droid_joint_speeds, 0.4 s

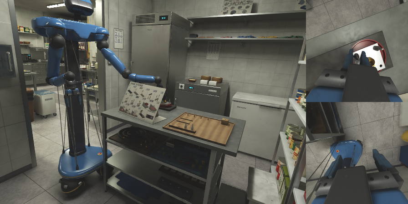R joints 0 -31 140 0 -100 -4, 269 -215 963, 15 0 -99, 8 -100 1, 94. L joints 28 38 52 -15 -71 39, 616 568 938, 17 37 -92, 91 -42 -1, 24. Torso joints 780. Base. Camera 1579 -908 1383, -58 77 -26, 79 61 5

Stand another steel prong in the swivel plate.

[0.00, 0.00, 0.00, 0.00, 0.00, 0.00, 0.00, 0.00, 0.00, 0.44, 0.03, -0.43, -0.12, 0.74, 0.000, 0.000, 0.000, 0.000]
